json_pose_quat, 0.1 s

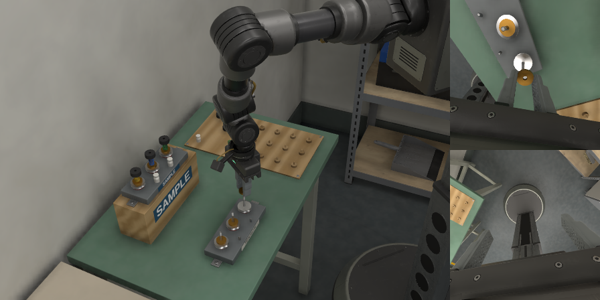R 304 -82 479, 0 0 -100, 0 -100 0, 110. L 106 602 94, 1 0 -100, 99 11 1, 25. Base. Camera -889 999 1125, 72 -26 -64, -37 -93 -5
{"right": {"position": [0.304, -0.082, 0.479], "rotation": [0.000, -1.000, 0.000, 0.000], "gripper": 0.110}, "left": {"position": [0.106, 0.602, 0.094], "rotation": [0.003, 0.668, 0.744, 0.001], "gripper": 0.025}, "base": [0.000, 0.000, 0.000]}

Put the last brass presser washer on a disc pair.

{"right": {"position": [0.305, -0.081, 0.478]}, "left": {"position": [0.101, 0.603, 0.090], "rotation": [0.002, 0.668, 0.744, 0.000], "gripper": 0.021}, "base": [0.000, 0.000, 0.001]}
